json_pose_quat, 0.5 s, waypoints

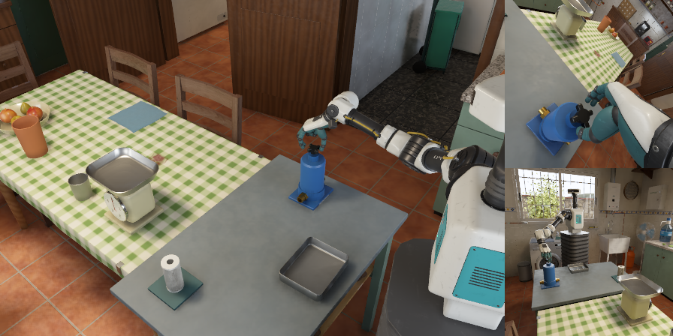R 496 -607 233, 0 0 -100, 100 -1 0, 53, tips 16 12 124, 23 80 125, 6 81 125, -10 40 66, -21 39 59. Base. Camera 185 755 1258, 29 -72 -63, -94 -35 -3
{"arm": {"position": [0.496, -0.607, 0.233], "rotation": [0.001, -0.709, -0.705, 0.002], "gripper": 0.053, "thumb": [0.016, 0.012, 0.124], "index": [0.023, 0.080, 0.125], "middle": [0.006, 0.081, 0.125], "ring": [-0.010, 0.040, 0.066], "little": [-0.021, 0.039, 0.059]}, "base": [0.000, 0.000, 0.000]}

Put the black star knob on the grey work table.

{"arm": {"position": [0.493, -0.599, 0.232], "rotation": [0.000, -0.706, -0.708, 0.002], "gripper": 0.052, "thumb": [0.015, 0.013, 0.124], "middle": [0.006, 0.080, 0.125]}}
